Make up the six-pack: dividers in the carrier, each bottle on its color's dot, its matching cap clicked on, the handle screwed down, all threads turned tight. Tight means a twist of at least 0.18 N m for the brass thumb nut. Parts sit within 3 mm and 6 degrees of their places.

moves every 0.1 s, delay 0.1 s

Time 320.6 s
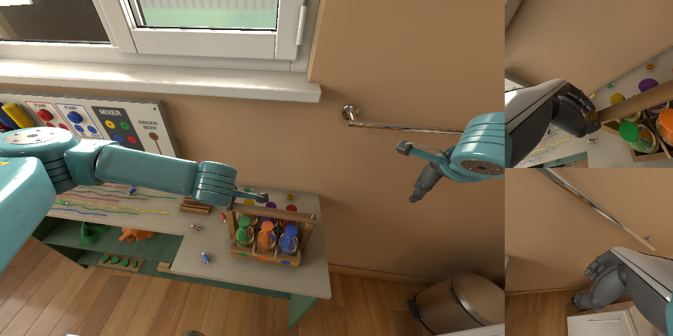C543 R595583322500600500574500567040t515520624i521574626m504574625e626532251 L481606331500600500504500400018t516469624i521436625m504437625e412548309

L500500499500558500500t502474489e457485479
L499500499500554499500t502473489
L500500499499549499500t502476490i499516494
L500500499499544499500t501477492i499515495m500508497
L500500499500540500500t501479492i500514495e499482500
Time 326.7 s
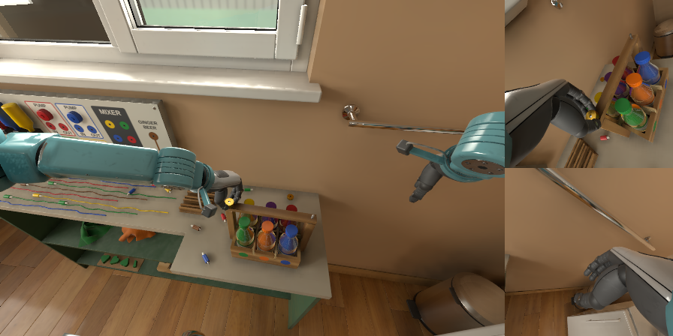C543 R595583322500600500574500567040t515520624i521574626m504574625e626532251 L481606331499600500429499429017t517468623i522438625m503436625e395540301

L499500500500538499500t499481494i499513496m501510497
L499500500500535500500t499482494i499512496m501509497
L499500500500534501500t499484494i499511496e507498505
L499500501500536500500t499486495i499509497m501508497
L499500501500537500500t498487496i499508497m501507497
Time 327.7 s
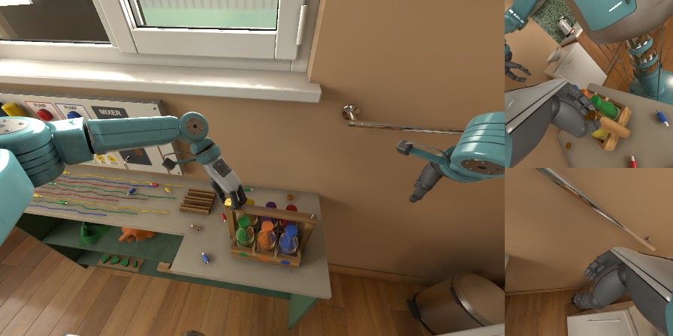C543 R595583322500600500574500567040t515520624i521574626m504574625e626532251 L480606331500600500423500564018t516469624i521437625m503436625e406542307

L500500501500559501500
L501500501500555501500m501509497e550499509
L501499500500543501500
L501499500500529501500
L501499500500515501500
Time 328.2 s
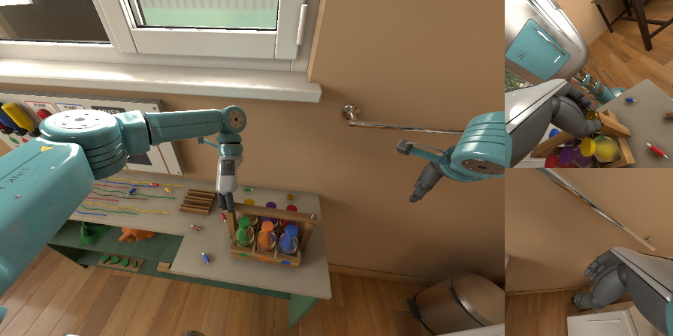C543 R595583322500600500574500567040t515520624i521574626m504574625e626532251 L480606332501600500501500600018t516470624i521438624m504437625e430543314

hold
hold
L501500500501498501500t498484495i499509497m501507497
L501500500501495501500t499493498i500504499m500503499
L501500500501489500500t500501500i500499500m499500500
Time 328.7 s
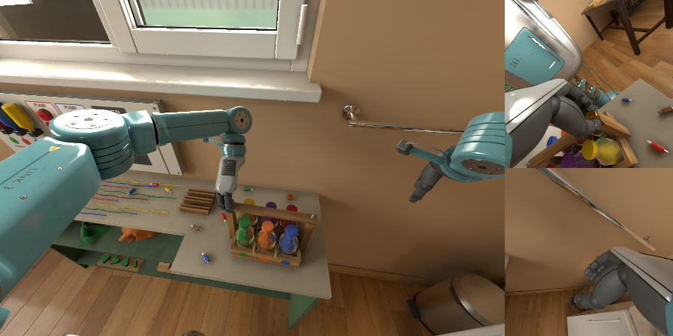C543 R595583322500600500574500567040t515520624i521574626m504574625e626532251 L480606332500600500507500600018t516470624i521438624m504437626e433543314

L502501500500482500500t500501500m500499500e488499499
L502501500500471500500t500502500i500499500m500499500
L501501500500460501500t500502500i500498500m500498500
L500500499500451500500t500504500i500497500m500496500e455500491
L499500500500446500500m500496500
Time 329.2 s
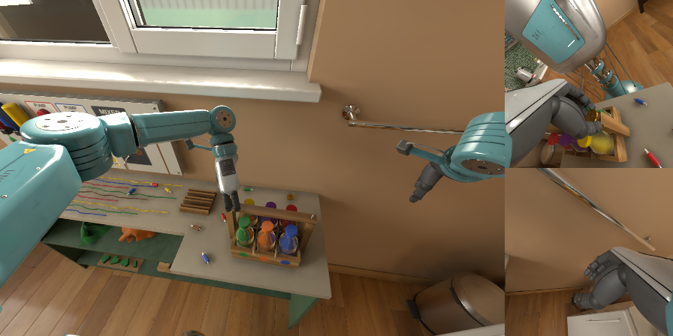C543 R595583322500600500574500567040t515520624i521574626m504574625e626532251 L481606332500600500460500591024t516473624i522434625m504435626e424543313

L499500500500443500500t500502500m500496500
L499500499500444500500m500497500e452491480
L500500499500448499500
L500501500501452499500e472476485
L500501500500457500500
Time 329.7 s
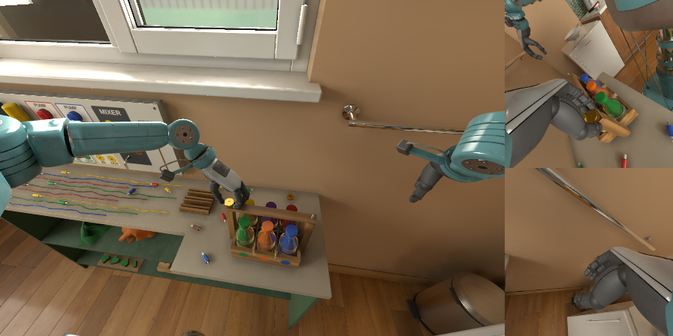C543 R595583322500600500574500567040t515520624i521574626m504574625e626532251 L481606332499600500402499519030t516475624i522432625m504430625e401540305

L500500500500463500500
L501500499500468499500e495486496
L501500499500469499500i499499500e492502495
L501500499499466500500m500501500e491521495
L500500500500461500500e495529497
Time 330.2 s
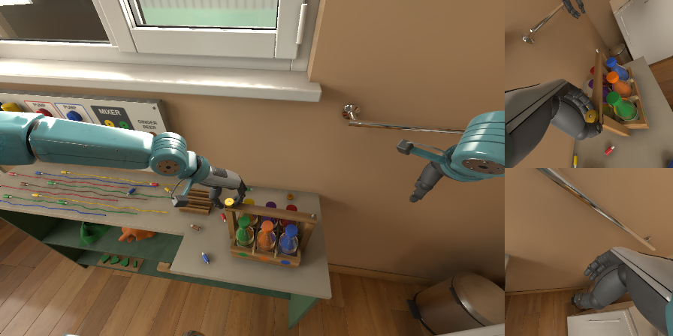C543 R595583322500600500574500567040t515520624i521574626m504574625e626532251 L481606331499600500409499458030t516476624i521432625m504429626e395531301

L500500502501456500500i500499501
L501500503501450500500i500498501
L501500502501445499500
L501500501501443499500t499501501e540515520
L501499501501444500500t499498501i500504500m500504500
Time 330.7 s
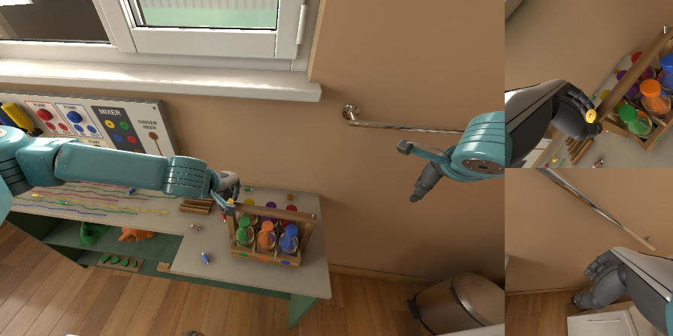C543 R595583322500600500574500567040t515520624i521574626m504574625e626532251 L481606331500600500472500404031t516476624i521430626m504430626e399544304

L501500501500450501500t499496500i500506500m500506500
L500501500500458501500t500494500i500506500e539511512
L500500500500469501500t500494500i500506500m500506500e530501509
L500500499500480501500t500495500i500501500m500506500e520494506
L500500499500492500500t500499499i500503499m500501499
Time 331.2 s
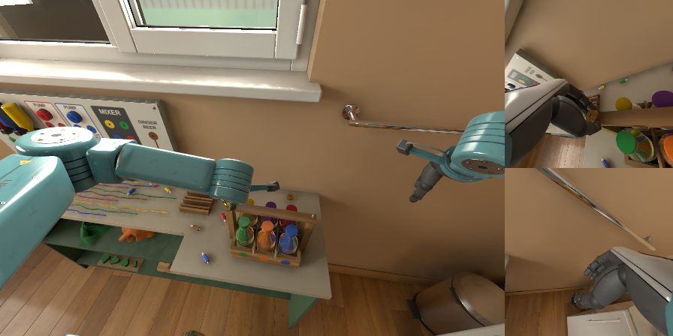C543 R595583322500600500574500567040t515520624i521574626m504574625e626532251 L481606332500600500545500410021t514472625i521435626m504437626e419549311

L500500499500502500500t501494498i500506498m501501498
L500500500500512500500t502491497i499509497m501503498
L500500500500519500500
L500500500500528500500t501490498i499509498
L500500499499536500500
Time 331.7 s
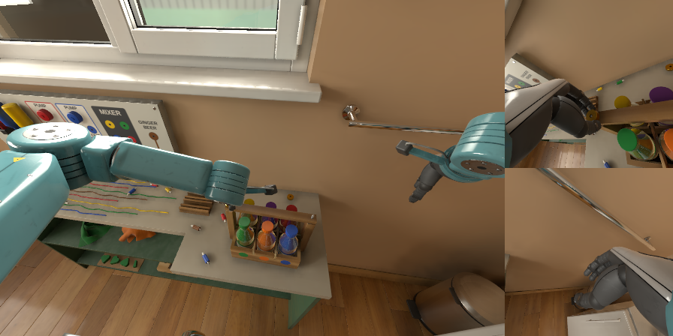C543 R595583322500600500574500567040t515520624i521574626m504574625e626532251 L481607332500600500531500405019t515471624i521436626m504438625e418547311

L500500499500540500500
L500500499500540500500
L500500499500540500500
L500500500500540500500
L500500500500540500500t501489497i500510497m500503499e477487487
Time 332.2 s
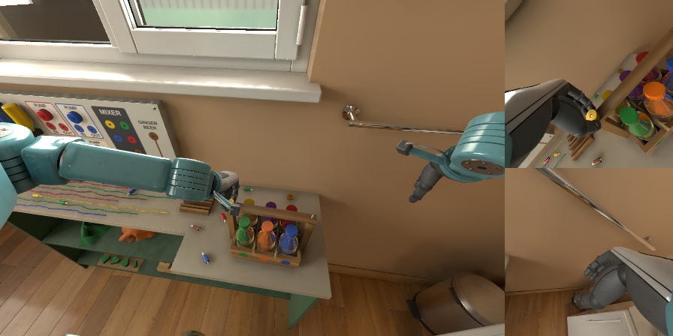C543 R595583322500600500574500567040t515520624i521574626m504574625e626532251 L481607331500600500462500408019t515470624i521436626m504438625e401543305

L500500500499539500500t501488497i500511497
L500500499499534500500
L500500498500529499500t498488497
L501500498500524499500
L502500497499519500500t498488496m500502499
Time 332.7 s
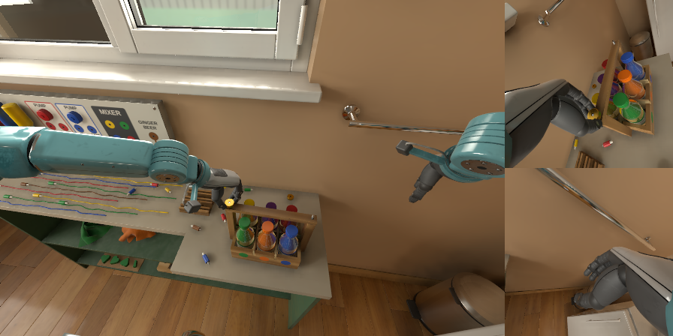C543 R595584322500600500574500567040t515520624i521574626m504574625e626532251 L480606332500600501417500445019t519470625i520434627m504440625e393537300

L503500496499511500500e505493503
hold
L503500495
hold
Li501513496
L503500495499501500500t497490497i501511496m500499500
L503500495499499500500t496497499i501505498m500494501
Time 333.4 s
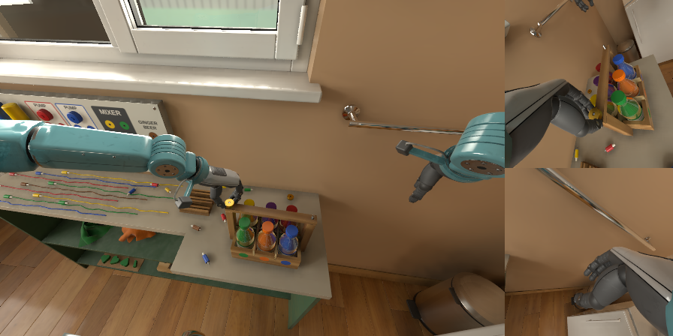C543 R595584322500600500574500567040t515520624i521574626m504574625e626532251 L480607332500600501411501455018t519470624i519434627m504441624e394534300

L503500496499494500500t496504500i501499499m500490502
L503500497499489501500t496506500i501497499m500490501
L502501497499479501500i502497499
L501501498500468500500i502497500
L500501500500459500500i501498500
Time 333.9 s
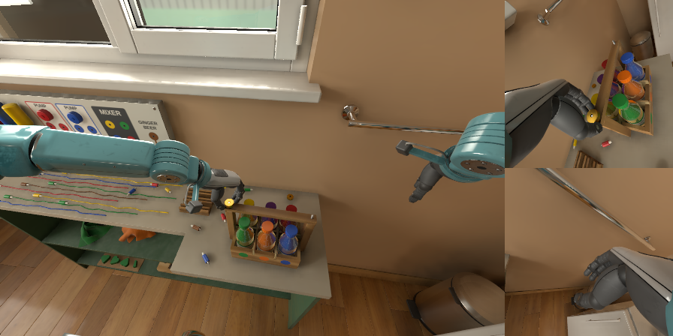C543 R595584323500600500574500567040t515520624i521574626m504574625e626532251 L480607332499600500424499436031t515476624i521431625m504430625e394536301

L500499500500453500500i500500501e521513513
L501499500501450500500i500501500
L501499500501449500500t500499500
L501500499501453500500t500495500i500506499m500504500e541513517
L500500499500458500500i500505500
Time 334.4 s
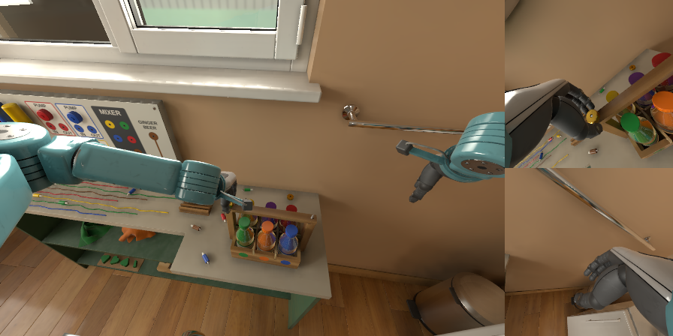C543 R595583322500600500574500567040t515520624i521574626m504574625e626532251 L481607331501600500497500400031t515476624i521431625m504430625e405544307

L500500499500467501500t500496500m500504500
L500500499500477501500t500496500i500504500m500505500e522505506
L500500500500488501500t500496500i500499500
Lt500501500m500505500
L500501500500502500500t501494498i499506498m500502499
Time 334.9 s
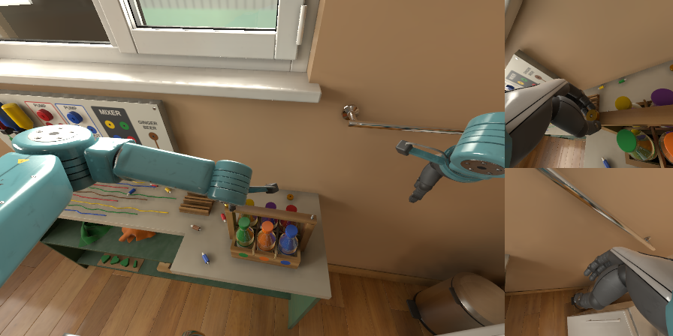C543 R595584322500600500574500567040t515520624i521574626m504574625e626532251 L481607331500600500540500408022t515471625i522434626m504436625e418548311

L500501500500505500500t502482494i499515496m500504498
L500500500500509500500t502476492i499518495m500506497
L500500500500514500500
L499500500500519500500
L499500500500522500500i499517494
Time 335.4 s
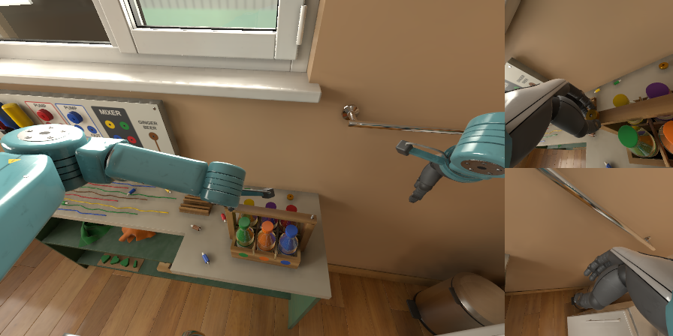C543 R595584322500600500574500567040t515520624i521574626m504574625e626532251 L481607331500600500525500403018t516469624i521436626m504438625e416547310

L500500501500524500500t501475491i499518494m501506498e479490494
L500500501500524500500t501472489i499520492m501507497
L500500501500524500500t502471488i498521492m501508497
L500500501500524500500t502469486i498521491m501508496
L500500501500524500500
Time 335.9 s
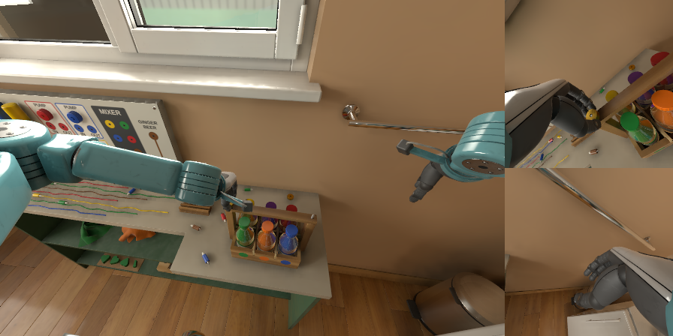C543 R595583322500600500574500567040t515520624i521574626m504574625e626532251 L481606331500600500483500401017t517469624i522437625m504438625e405543307

L500500501500525500500
L500500501500523499500t500469487
L500499501500519499500
L501499501500513500500e493494496
hold
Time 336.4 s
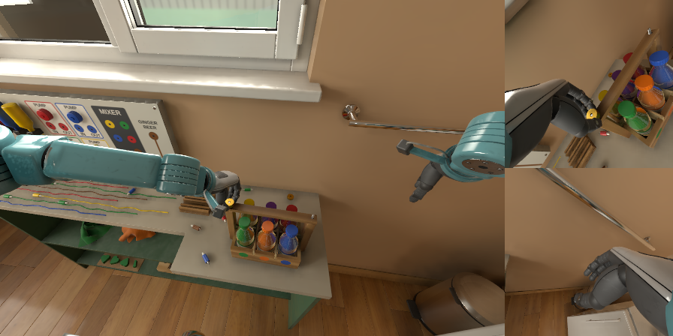C543 R595583322500600500574500567040t515520624i521574626m504574625e626532251 L480606331500600501448501414016t519469624i522436625m504439624e397541302

hold
L501500500500501500500
Lt496470487i498522491
hold
Lt497478492i498516494m500505498
Lt499493499i499505499m500501500
Lt500501500i500499500m500499500
Lt500501500i500499500m500499500
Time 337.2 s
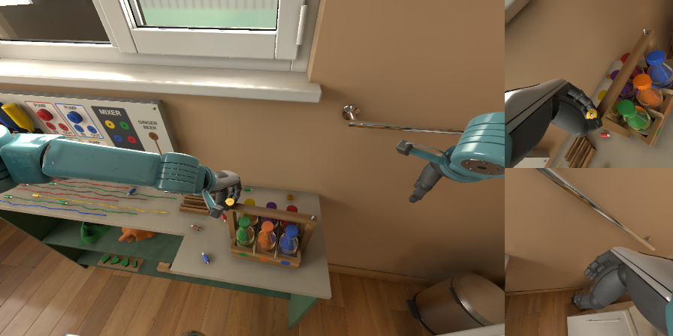C543 R595583322500600500574500567040t515520624i521574626m504574625e626532251 L481607332500600501446501416018t519470624i522435626m504438625e396541302

Lt500502500i500499500m500498500
Lt500502500i500498500m500498500
Lt499507500i500494500m501494500
Lt497506500m501492500
Lt497504500i499497500m501495500
Lt497501500
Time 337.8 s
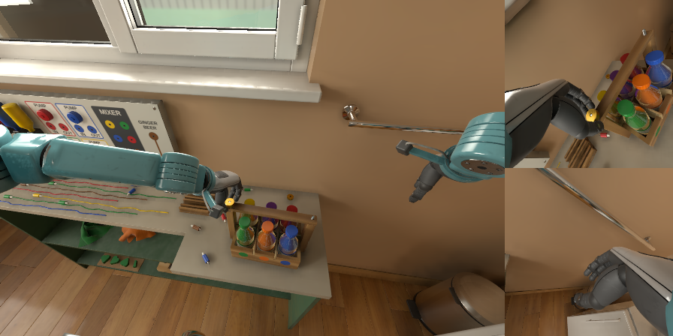C543 R595583322500600500574500567040t515520624i521574626m504574625e626532251 L481607332500600501445500416031t519476624i522429626m504431625e396541302

Li499501500
hold
Lt499500500
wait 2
L500500500500498500500i500501500m499499501
L500500500500496500500t500499500m499501501
L500500500500491500500m500501500
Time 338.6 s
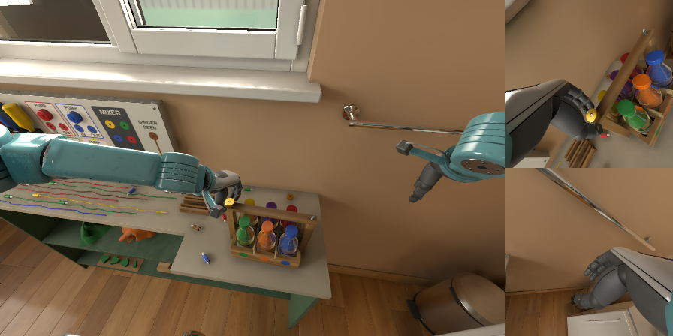C543 R595583322500600500574500567040t515520624i521574626m504574625e626532251 L481607332500600501446500416033t515477624i521430626m504429625e396541302

L500500501500485500500
L500500500500474500500e517504510
L500500500500466500500t500497500i500504500m500503500
L500500499500463500500t500495500i500506500m500505500
L500500499500465500500i500506500
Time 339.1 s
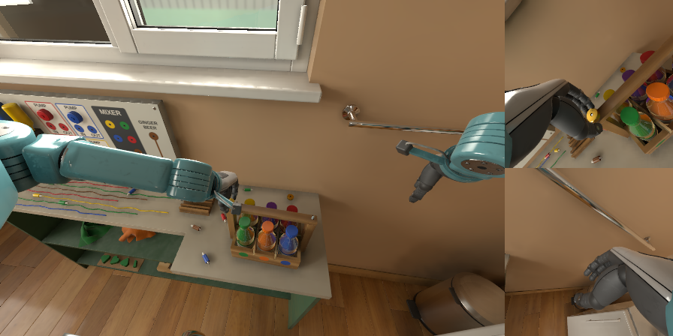C543 R595583322500600500574500567040t515520624i521574626m504574625e626532251 L480607332500600500479500402030t515476624i521431626m504430625e403543306

L500500499500472500500t500496500m500505500e525506510
L500500500500481500500t500496500i500501499m500505500
Lt500501500m500505500
L500500500500499501500t501494498i500507498m500501499
L500500500500503501500t502482494i499515496m500504497
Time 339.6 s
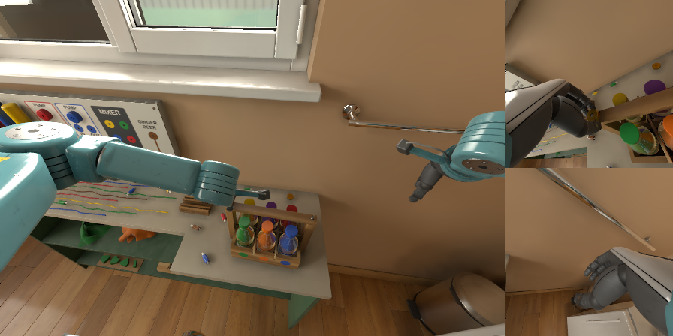C543 R595583322500600500574500567040t515520624i521574626m504574625e626532251 L480606331500600500521500402022t515472625i521434626m504437626e413546310

L500500499500506500500t503475491i499519494m500506496
L500500500500511500500t503477492
L500500500500516500500m500506498
L500499500500520500500
L500499500500522500500t502477492i498519494
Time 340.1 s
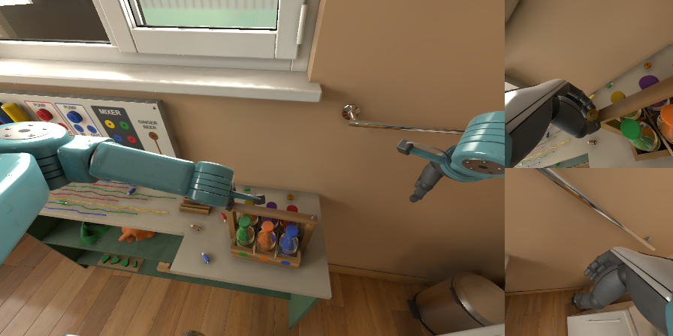C543 R595583322500600500574500567040t515520624i521574626m504574625e626532251 L480606331500600500506500400018t516470624i522436626m504439624e410545309

L501500500500523500500t501473490i499521492m501505498e482492492
L501500500500523499500t500471488i499524491m501506498
L501500500500524499500t499470487i499525490
L501500500500524500500t498470487
L501500500499521500500t497470487
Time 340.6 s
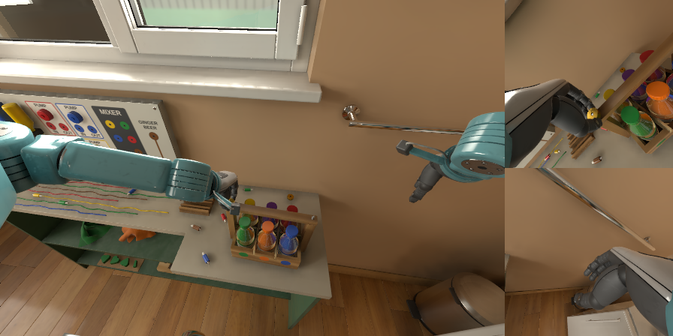C543 R595583322500600500574500567040t515520624i521574626m504574625e626532251 L480607332500600501467501406016t520469624i520435626m504441624e400542304

L501499500499517500500
L502499500500510500500t494471487i503526490m500503498
hold
hold
Lt494470487i494524490
